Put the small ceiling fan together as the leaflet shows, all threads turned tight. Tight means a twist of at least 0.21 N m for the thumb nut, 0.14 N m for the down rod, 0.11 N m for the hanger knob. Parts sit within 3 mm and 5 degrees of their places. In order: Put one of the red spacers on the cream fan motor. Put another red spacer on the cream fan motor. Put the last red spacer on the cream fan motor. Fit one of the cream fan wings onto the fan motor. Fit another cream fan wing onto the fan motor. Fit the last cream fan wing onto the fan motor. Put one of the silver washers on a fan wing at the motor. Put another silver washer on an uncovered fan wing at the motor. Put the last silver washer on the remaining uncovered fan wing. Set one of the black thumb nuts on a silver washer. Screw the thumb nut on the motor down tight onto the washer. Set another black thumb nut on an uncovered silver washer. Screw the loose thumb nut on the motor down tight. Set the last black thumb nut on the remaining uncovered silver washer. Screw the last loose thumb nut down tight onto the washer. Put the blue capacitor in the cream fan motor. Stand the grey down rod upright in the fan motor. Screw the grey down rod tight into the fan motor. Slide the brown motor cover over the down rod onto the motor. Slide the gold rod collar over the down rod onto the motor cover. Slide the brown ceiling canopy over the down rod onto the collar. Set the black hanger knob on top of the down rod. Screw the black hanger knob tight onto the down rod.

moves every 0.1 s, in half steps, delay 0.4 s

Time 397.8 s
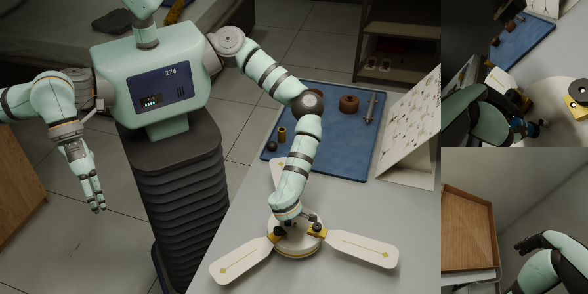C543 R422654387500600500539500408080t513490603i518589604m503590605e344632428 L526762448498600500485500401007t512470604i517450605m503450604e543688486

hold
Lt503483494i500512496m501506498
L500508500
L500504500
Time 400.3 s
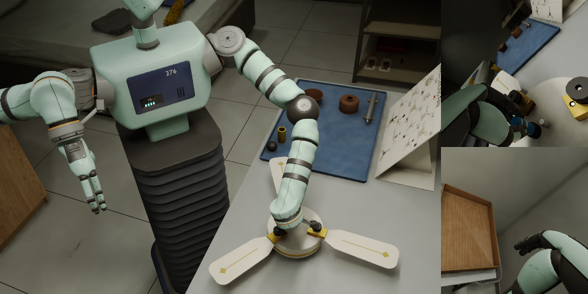C543 R422654387500600500539500408080t513490603i518589604m503590605e344632428 L526761447496599510485510402007t513468604i518449605m503448605e538687482

L499502504
L499502504
L499502504
L500502502
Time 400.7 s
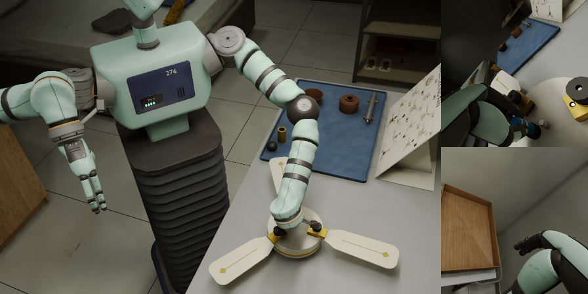C543 R422654387500600500539500408080t513490603i518589604m503590605e344632428 L526762448496599510485510402007t514469604i517448605m503449605e539688482

L500502502
L500502502
L500502502t500483493
hold
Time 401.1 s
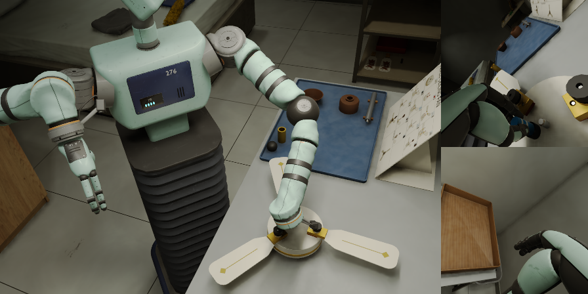C543 R422654387500600500539500408080t513490603i518589604m503590605e344632428 L526763448496599510486510402007t514469604i517448605m503449605e538688482

hold
hold
L498502502
L498506502
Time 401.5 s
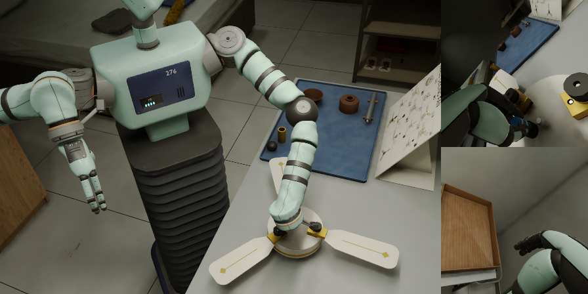C543 R422654387500600500539500408080t513490603i518589604m503590605e344632428 L526764448496599510486510402007t514469604i517448605m503449605e538689482

hold
L501500504
hold
hold
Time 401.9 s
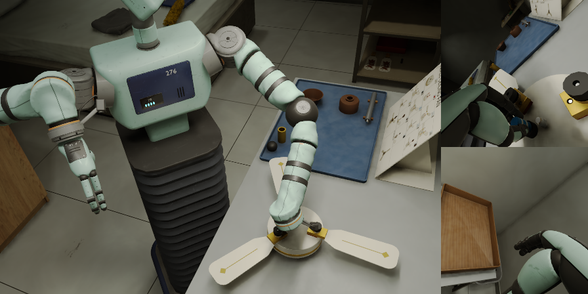C543 R422654387500600500539500408080t513490603i518589604m503590605e344632428 L526765448496599510485510402007t514469604i517449605m503449605e537690482

Lt499487495i500509497m500505498
Lt500495498i500503499m500502499
Lt500501500i500499500m500499500
Lt500501500
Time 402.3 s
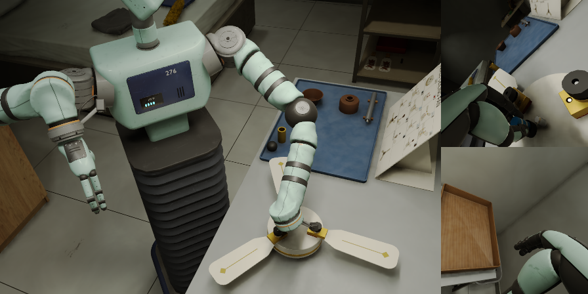C543 R422654387500600500539500408080t513490603i518589604m503590605e344632428 L526765448496599510485510402007t514469604i517449605m503449605e537690482

Lt500502500i500498500m500498500
L500498502t500502500i500498500m500498500
Lt500507500i500494500m500494500
Lt500509500i500493500m501493500
Lt499508500i500495500m501495500
Li500499500
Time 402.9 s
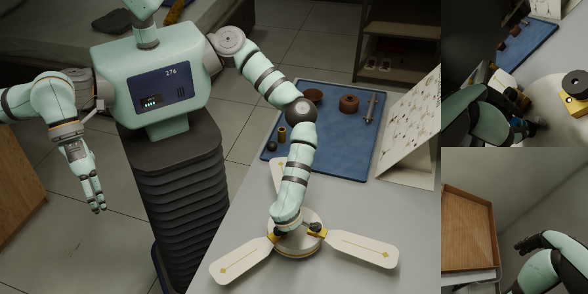C543 R422654387500600500539500408080t513490603i518589604m503590605e344632428 L526765448496599510485510402012t514471604i517446605m503447605e537690482

hold
hold
hold
hold
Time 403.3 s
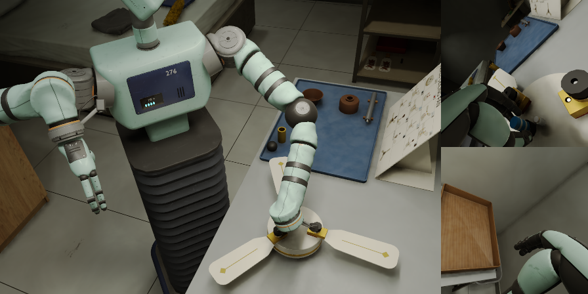C543 R422654387500600500539500408080t513490603i518589604m503590605e344632428 L526765448496599510485510402027t513479604i517440605m504440605e537690482

L498496502
L499488504
L501478504
L500470502
L500466502
L500476502
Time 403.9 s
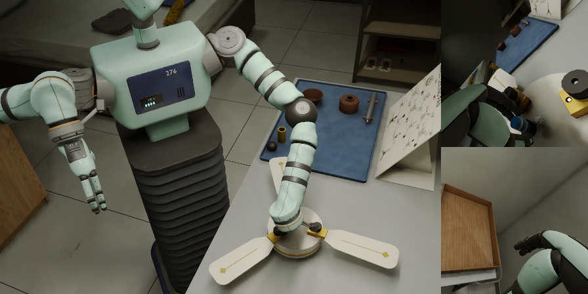C543 R422654387500600500539500408080t513490603i518589604m503590605e344632428 L526764448496599510486510402027t513481604i517441605m504440605e538689482

hold
hold
hold
R501494504
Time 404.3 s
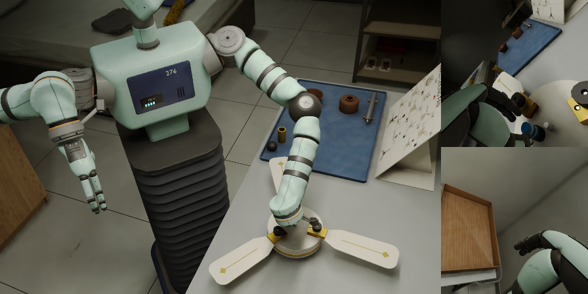C543 R422654387500600500539500408080t513490603i518589604m503590605e344632428 L526759448497599510485509402027t513481604i517441605m504440605e540685482

R499488504e502494500 L500500502e493496495
R499480504e502484500 Le487494495
R499472504e502476500 Le483494498
R501468504e502470500 Le479496499
R500466502e502466500 Le475494499
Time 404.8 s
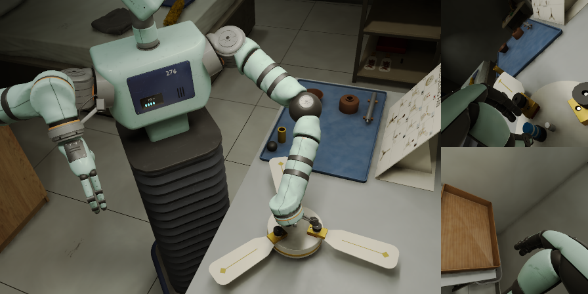C543 R422653387500600500539500408080t513490603i518589604m503590605e344631428 L526759448496599510486510402027t513481604i517441605m504440605e540685482

R500462502e502462500 Le473492498
R500462502e502462500 Le471492498
R500464502e502466500 Le471492498
R500466502e502468500 L499498504e473492498
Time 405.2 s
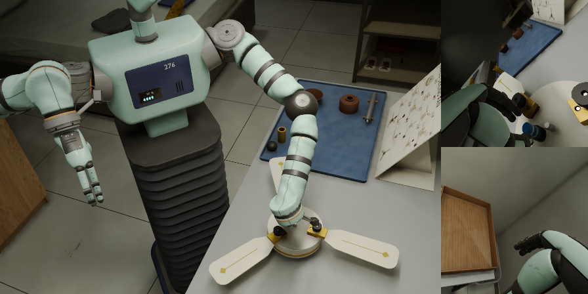C543 R422646387500600500539500408080t513490603i518589604m503590605e344625429 L526759448496599510486510402027t513481604i517441605m504440605e536683482

R501470504e502472500 Le477492497
R499476504e502480500 L498496502e481494496
R498484502e502488500 Le487498497
hold
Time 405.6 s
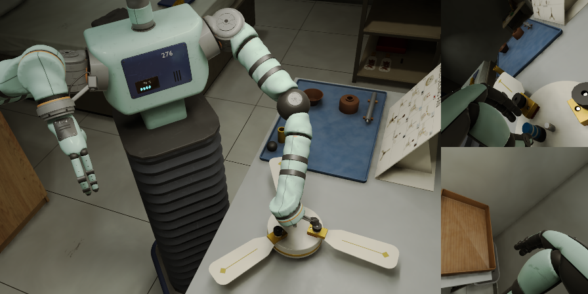C543 R422639387500600500539500408080t513490603i518589604m503590605e344616429 L526759448496599511486510402027t513481604i517441605m504440605e530680482

hold
R501496504
hold
hold
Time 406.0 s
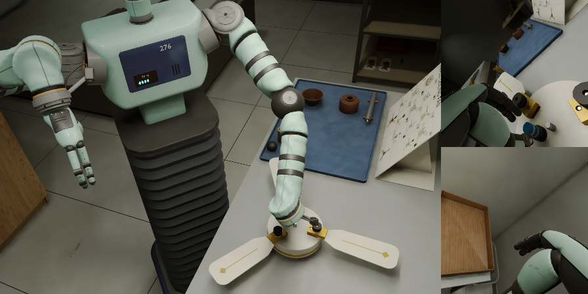C543 R422636387500600500539500408080t513490603i518589604m503590605e344613429 L526759448496599510486510402027t513481604i517441605m504440605e528679482

hold
Le495512503
Le492526512
Le489532515
Le487532513
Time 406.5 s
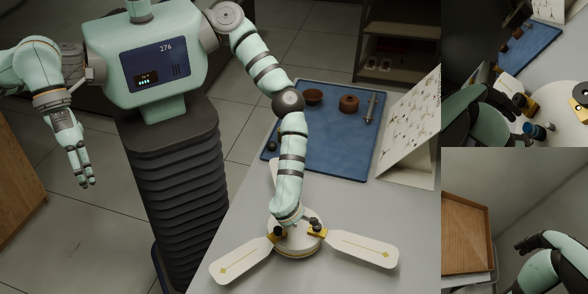C543 R422636387500600500539500408080t513490603i518589604m503590605e344613429 L526759448496599510485510402027t513481604i517441605m504440605e528679482

Le484530512
Le482528510
hold
hold
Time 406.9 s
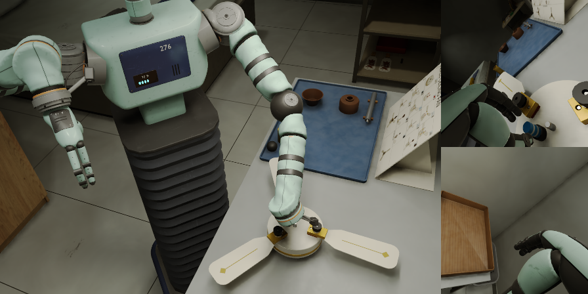C543 R422636387500600500539500408080t513490603i518589604m503590605e344613429 L526759448496599510486510402027t513481604i517441605m504440605e526685485

L505490503500490500500t500502500i500498500m500498500
L510482506500476502500t500506500i500494500m500494500
L519480510499464504500
L528482514499456504500
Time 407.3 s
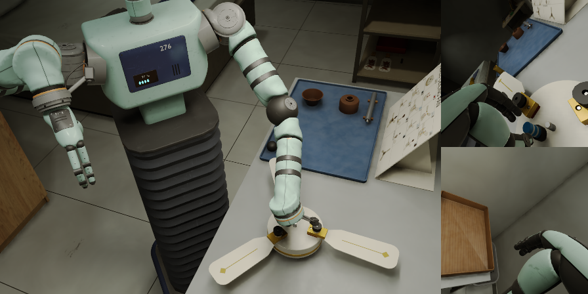C543 R422636387500600500539500408080t513490603i518589604m503590605e344613429 L526759448496599510486510402027t513481604i517441605m504440605e524689487

L533486519497450505500
L536488525497448505500
L539490528497448505500
L542492529495450505500e545492543
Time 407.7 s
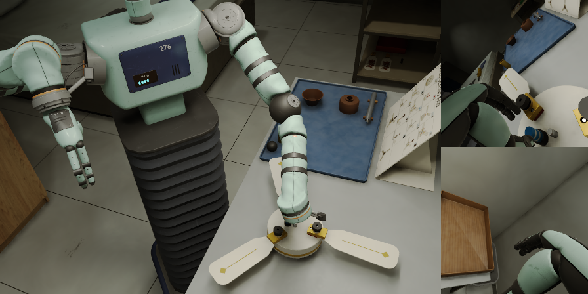C543 R422636387500600500539500408080t513490603i518589604m503590605e344613429 L529756449493599509506509401037t513485604i517436605m504435605e529686488

L540494532495450503500
L541496534495448503500
L541496538493448504500
L540496540493450504500
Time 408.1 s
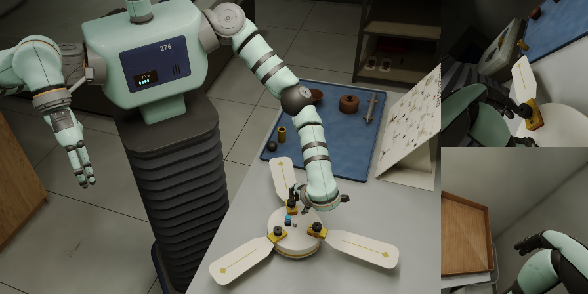C543 R422636387500600500539500408080t513490603i518589604m503590605e344613429 L537754453487599502544508410039t513486604i517435605m504434605e539685497

L538496543493450504500
L538498543492448502500
L539498544492448500500
L537498547492450500500
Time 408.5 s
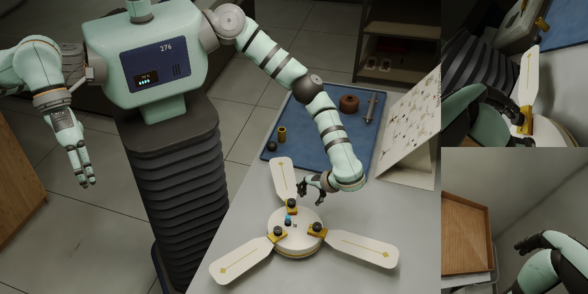C543 R422636387500600500539500408080t513490603i518589604m503590605e344613429 L546754460486599492575506434039t513486604i517435605m504434605e548685512

L537498547492450500500e507504583
L538500549494448499500
L536500551494448499500
L534500552491450498500
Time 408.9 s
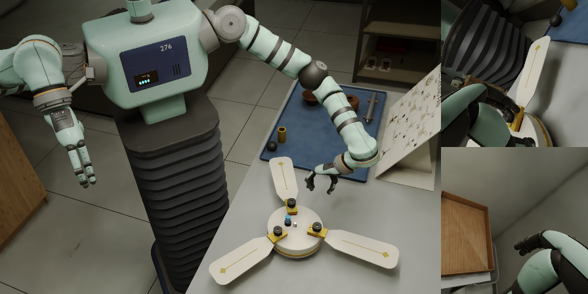C543 R422636387500600500539500408080t513490603i518589604m503590605e344613429 L555754469490598482595503468039t513486604i517435605m504434605e553685530

L535500554491450496500
L535500556493450495500
L535500554495452495500
L532500550495454495500
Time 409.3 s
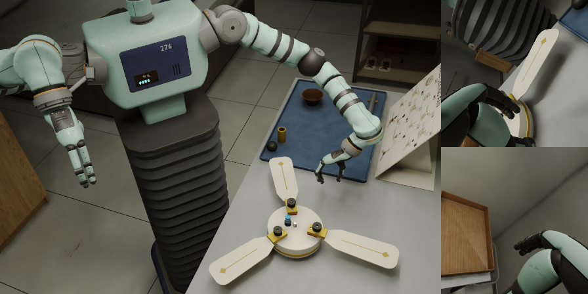C543 R423635387500600500539500408080t513490603i518589604m503590605e344613429 L564754480500597474600502507039t513486604i517435605m504434605e553685549

L526500543495460497500
L518500533495470497500
L508498519497484497500
hold
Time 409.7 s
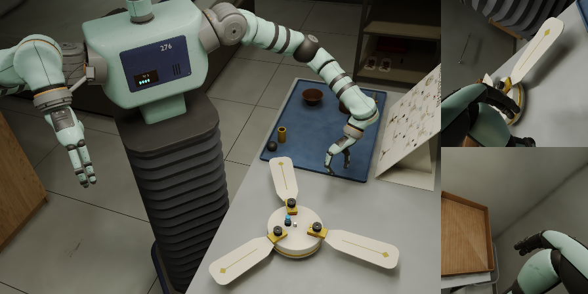C543 R423635387500600500539500408080t513490603i518589604m503590605e345613429 L573755491513595472590500543039t513486604i517435605m504434605e549683565

hold
hold
hold
hold
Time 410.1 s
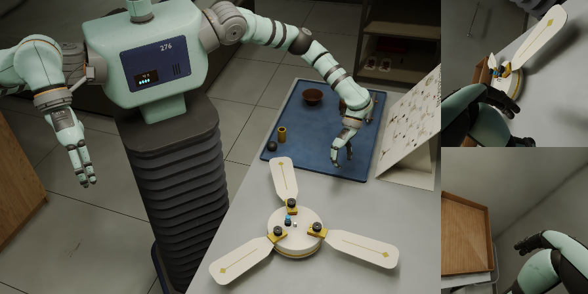C543 R422635387500600500539500408080t513490603i518589604m503590605e345613429 L577755497521594473581499559039t513486604i517435605m504434605e547682571

L494496499
hold
hold
hold
B497503500
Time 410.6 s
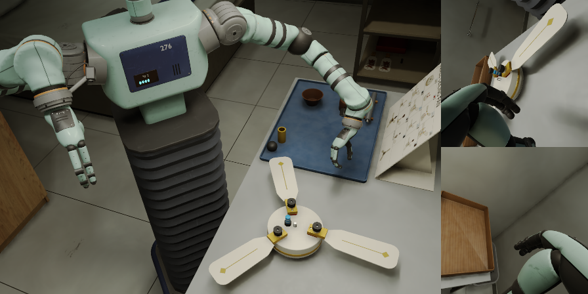C543 R423636387500600500539500408080t513490603i518589604m503590605e345613429 L576755497521594473581499559039t513486604i517435605m504434605e547682571

B488511500
B476520500
B469526500
L504500519 B468527501
B474522501
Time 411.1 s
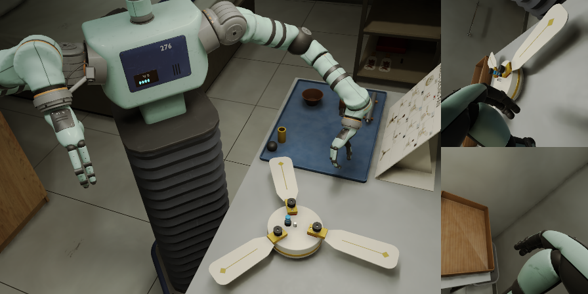C543 R423636387500600500539500408080t513490603i518589604m503590605e346613432 L576755497521594473581499559039t513486604i517435605m504434605e548682574

B486512500
hold
hold
hold
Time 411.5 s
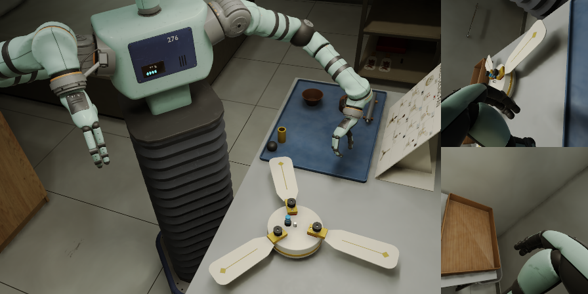C543 R428635407500600499539499408080t513490603i518589604m503590605e350613448 L582755516521594472581500559039t513486604i517435605m504434605e552682591

hold
hold
hold
hold
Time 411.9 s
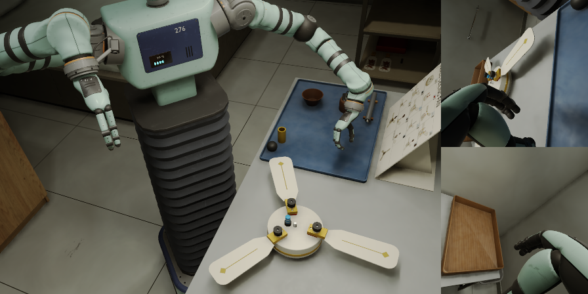C543 R428636406500600500539500408080t513490603i518589604m503590605e351614449 L582755516521594473581499559039t513486604i517435605m504434605e553682591

hold
hold
R493502487
Le494508501
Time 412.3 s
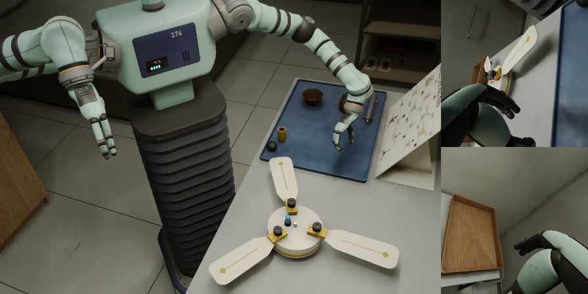C543 R429635408500600499539500408080t513490603i518589604m503590605e351613449 L582755517521594473581499559039t513486604i517435605m504434605e553682592

Le486520501
L500498508500498500500e482524502
L509498521498488498500e483514514
L517500531497476497500e481504527
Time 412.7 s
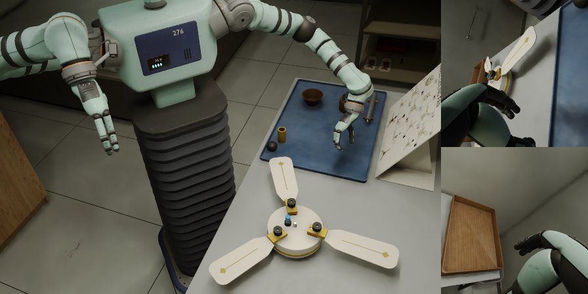C543 R429636407500600500539500408080t513490603i518589604m503590605e351613449 L583755516521594473581499559039t513486604i517435605m504434605e553683591

L523500540497466495500
L530500549497458495500
L533502556497452495500
L534502560498448492500
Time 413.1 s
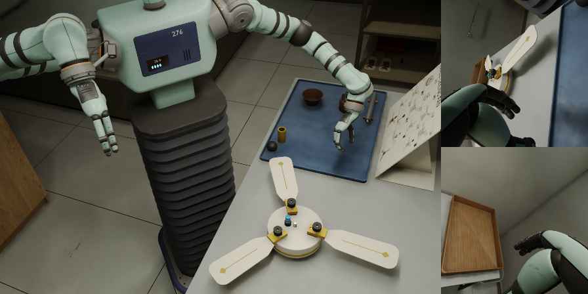C543 R429635408500600500539500408080t513490603i518589604m503590605e351613449 L584755519523594474577499564039t513486604i517435605m504434605e549686594

L535502564498448490500
L535502566498450490500
L535504566498448492500
L537504565498448492500
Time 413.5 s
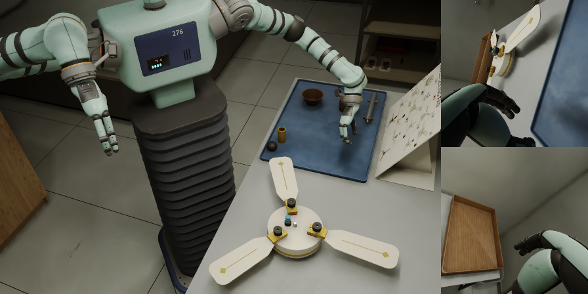C543 R429635407500600500539500408080t513490603i518589604m503590605e351613449 L592756530534592481551499586039t513486604i517435605m504434605e542685604

L538506567500448492500
L538506567502448491500
L538506567502450491500
L538506569501450494500
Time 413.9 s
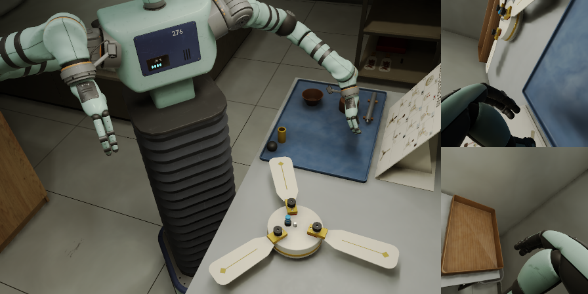C543 R429635408500600500539500408080t513490603i518589604m503590605e351613449 L600758545544590496514498599039t513486604i517435605m504434605e537683611

L540508575503448493500
L540510575505448493500
L540514577505448493500
L542516577505446493500
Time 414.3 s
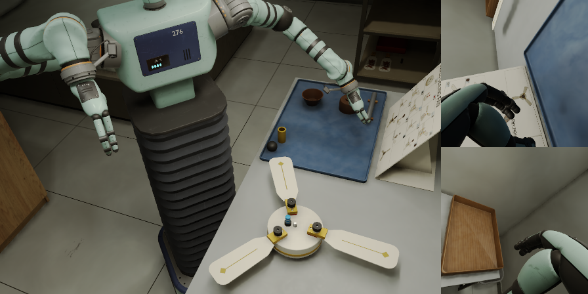C543 R429635407500600500539500408080t513490603i518589604m503590605e351613449 L609759561547587514475498597039t513486604i517435605m504434605e532685614

L542518575505446493500
L539520573505448495500
L533522564503452495500
L528524553503456495500
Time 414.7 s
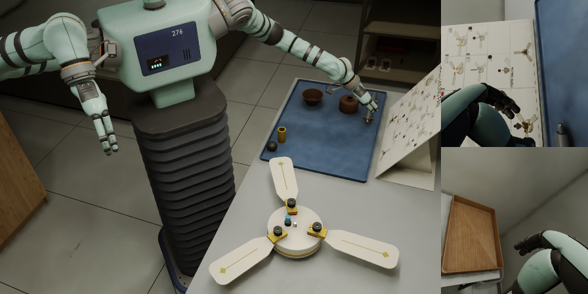C543 R429635408500600500539500408080t513490603i518589604m503590605e351613449 L618762578542585533440499580039t513486604i517435605m504434605e524698606

L518524535503466497500
L510522516502476500500
L503512505502486500500
L500502500
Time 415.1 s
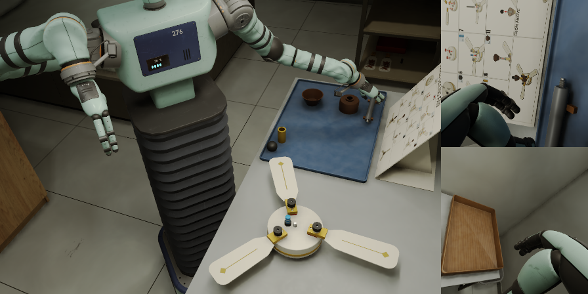C543 R429635407500600500539500408080t513490603i518589604m503590605e351613449 L626767594530583547415501553039t513486604i517435605m504434605e527705593

hold
hold
hold
hold
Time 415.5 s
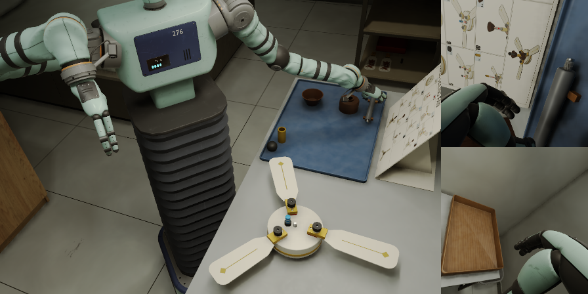C543 R429635407500600500539500408080t513490603i518589604m503590605e351613449 L629771598523582552408501539039t513486604i517435605m504434605e530707587

hold
L500496502
hold
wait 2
L497508503
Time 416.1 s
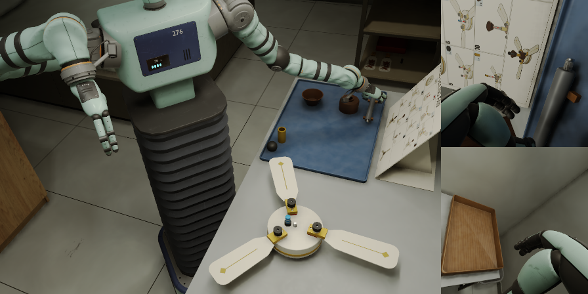C543 R429635407500600500539500408080t513490603i518589604m503590605e351613449 L629771598523582553408501539039t513486604i517435605m504434605e530707587

L495518505500500502500
L497524505
L499526504
R498498500 L498524502
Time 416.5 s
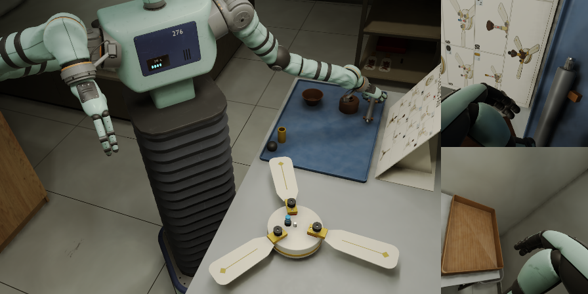C543 R429635407500600500539500408080t513490603i518589604m503590605e351613449 L629772599523582553408501539039t513486604i517435605m504434605e531707587

L498520500t500497500i500502500m500503500
L498514500t500495500i500505500m500505500
L498508500
Lt500496500i500505500m500505500
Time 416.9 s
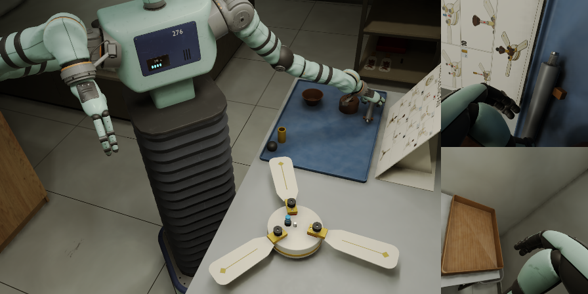C543 R429635407500600500539500408080t513490603i518589604m503590605e351613449 L628778599522582553408500539039t513486604i517435605m504434605e534706584

Lt500497500i500505500m500505500
Lt500497500m500505500
Lt500497500i500505500m500505500
Lt500497500i500505500m500505500
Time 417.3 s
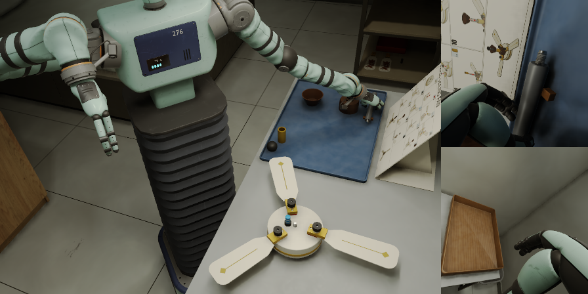C543 R429635407500600500539500408080t513490603i518589604m503590605e351613449 L628781599522582553408500539030t513482604i517440605m504439605e537705582

Lt500497500i500505500m500505500
Lt500497500i501500500m500505500
Lt500497501i500499500m499500500
Lt500497500i500505499m500502499
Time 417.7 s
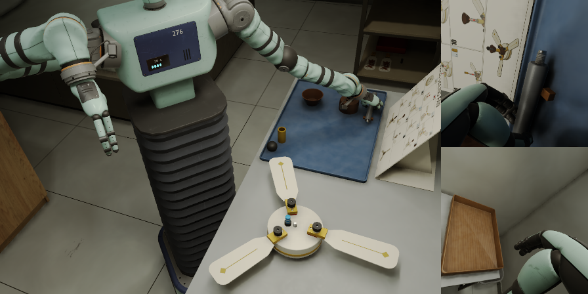C543 R429635407500600500539500408080t513490603i518589604m503590605e351613449 L628781599522582553408500539021t513479604i517445605m504445605e537705582

L496496501t501488497i499511497m500505498
L498492500t502480493i499516495m500508497
L498488500t502479492i499516494m500509496
L498480500t502478491i500517494m500509496
L498474500i500517494
